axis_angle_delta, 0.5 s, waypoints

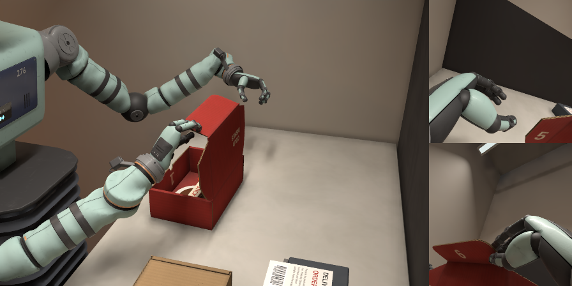R 521 35 1037, 32 94 -13, 38 0 92, 7, tips 10 28 104, 18 47 105, 1 49 106. L 582 377 990, 25 -91 -34, -97 -26 -1, 30, tips 13 -18 104, 18 -61 105, 4 -61 105. Base. Camera 834 -853 1467, -25 86 -44, 96 28 0

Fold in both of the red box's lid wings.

right position: 1.7 -4.1 0.4; rotation: 0.10 0.99 -0.13 23.2; gripper: 3.1; thumb: 0.3 -1.1 0.0; index: 0.0 1.4 0.0; middle: 0.2 1.3 -0.1
left position: 0.0 0.0 0.0; rotation: 0.67 -0.71 0.24 0.1; gripper: 3.0; thumb: 0.0 0.0 0.0; index: 0.0 0.0 0.0; middle: 0.0 0.1 0.0
base: 0.0 0.0 0.0
